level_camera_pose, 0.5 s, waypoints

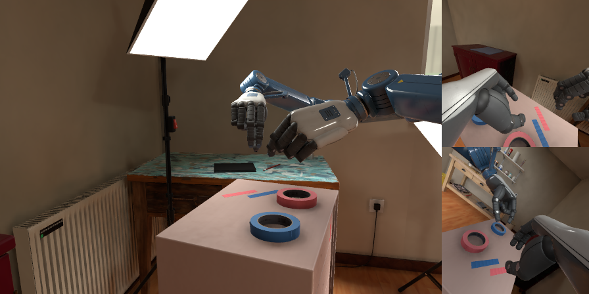R 107 176 994, -7 93 -36, -16 -37 -91, 42, tips 22 35 177, 33 98 178, 9 98 177, -14 57 94, -30 55 85. L 160 169 828, -43 73 54, 85 11 52, 24, tips 21 -35 177, 22 -98 178, 9 -62 105, -14 -57 94, -31 -56 85. Camera 1177, 0 19 98, 100 1 0
R527544499493593464484463409042t500500500i500500500m500500500r500500500l500500500 L540542457457573554585511552024t500500500i500500500m500500500r500500500l500500500

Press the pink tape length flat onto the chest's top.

R528541502494593464484464408042
